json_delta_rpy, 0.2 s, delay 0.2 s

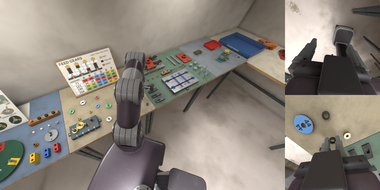R 141 -576 38, 0 0 -100, 43 -90 0, 20. L 356 282 237, 0 0 -100, 0 -100 0, 94. Base. Head -72 54. Camera -38 -72 826, 18 -55 -81, -95 -30 0

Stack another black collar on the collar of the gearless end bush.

{"right": {"position": {"x": 37.8, "y": 26.0, "z": 9.6}, "grip": 0.00}, "left": {"position": {"x": 0.3, "y": 0.0, "z": -0.1}}}
